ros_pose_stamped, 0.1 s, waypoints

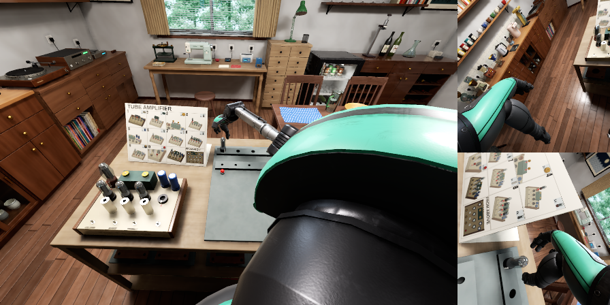R 554 -617 139, -1 -21 -98, 99 -11 1, 56, tips 15 11 124, 24 82 125, 7 82 125, -10 40 66, -21 39 60. L 311 414 494, 0 0 -100, -100 0 0, 96, tips 15 12 123, 21 -106 124, 4 -106 125, -13 -107 122, -28 -104 102. Base. Head -50 40. Camera 64 -65 660, 47 -58 -66, -77 -64 2
right_pose: {position: {x: 0.5544, y: -0.6173, z: 0.1388}, orientation: {x: 0.742, y: 0.661, z: -0.076, w: 0.077}}
right_gripper: {position: 0.0561}
right_thumb: {thumb_x: 0.0147, thumb_y: 0.0113, thumb_z: 0.1245}
right_index: {index_x: 0.0240, index_y: 0.0825, index_z: 0.1252}
right_middle: {middle_x: 0.0066, middle_y: 0.0822, middle_z: 0.1253}
right_ring: {ring_x: -0.0097, ring_y: 0.0399, ring_z: 0.0658}
right_little: {little_x: -0.0213, little_y: 0.0393, little_z: 0.0599}
left_pose: {position: {x: 0.3110, y: 0.4136, z: 0.4939}, orientation: {x: -0.707, y: 0.708, z: 0.000, w: 0.000}}
left_gripper: {position: 0.0960}
left_thumb: {thumb_x: 0.0151, thumb_y: 0.0120, thumb_z: 0.1231}
left_index: {index_x: 0.0211, index_y: -0.1057, index_z: 0.1242}
left_middle: {middle_x: 0.0040, middle_y: -0.1062, middle_z: 0.1253}
left_ring: {ring_x: -0.0125, ring_y: -0.1069, ring_z: 0.1215}
left_little: {little_x: -0.0281, little_y: -0.1044, little_z: 0.1022}
base: {forward: 0.0000, left: 0.0000, turn_left: 0.000}
head: {pan: -0.876, tilt: 0.706}

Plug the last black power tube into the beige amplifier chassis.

right_pose: {position: {x: 0.5534, y: -0.6178, z: 0.1005}, orientation: {x: 0.746, y: 0.657, z: -0.076, w: 0.074}}
right_gripper: {position: 0.0404}
right_thumb: {thumb_x: 0.0148, thumb_y: 0.0190, thumb_z: 0.1245}
right_index: {index_x: 0.0239, index_y: 0.0734, index_z: 0.1253}
right_middle: {middle_x: 0.0066, middle_y: 0.0731, middle_z: 0.1253}
right_ring: {ring_x: -0.0097, ring_y: 0.0399, ring_z: 0.0650}
right_little: {little_x: -0.0213, little_y: 0.0393, little_z: 0.0594}
left_pose: {position: {x: 0.3109, y: 0.4137, z: 0.4938}, orientation: {x: -0.707, y: 0.707, z: 0.000, w: 0.000}}
base: {forward: 0.0000, left: 0.0001, turn_left: 0.000}
head: {pan: -0.873, tilt: 0.705}
